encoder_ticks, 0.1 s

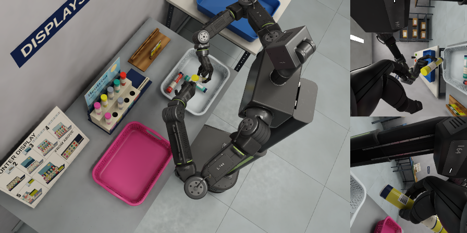R joints 52 61 -77 121 125 -61 -128, 309 -90 288, 11 63 -77, -89 40 20, 23, tips 12 23 104, 19 58 105, 5 58 105, -8 35 47, -18 35 43. L joints 36 54 -37 128 115 -57 -96, 380 60 418, 40 -65 -65, 68 68 -27, 54, tips 12 -6 104, 20 -72 105, 5 -72 105, -8 -34 55, -18 -33 50. Torso joints 908. Base. Camera 390 704 1641, -1 -38 -93, -94 -31 14
2645,2743,1168,3420,3475,1352,593,23,12,23,104,19,58,105,5,58,105,-8,35,47,-18,35,43,2453,2666,1630,3501,3359,1402,953,54,12,-6,104,20,-72,105,5,-72,105,-8,-34,55,-18,-33,50,908,0,0,2048

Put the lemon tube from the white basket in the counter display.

2674,2670,1190,3409,3479,1300,526,8,14,46,95,18,45,102,4,46,101,-8,35,47,-18,35,43,2479,2630,1644,3505,3447,1305,874,54,12,-6,104,20,-72,105,5,-72,105,-8,-34,55,-18,-32,49,909,0,0,2048
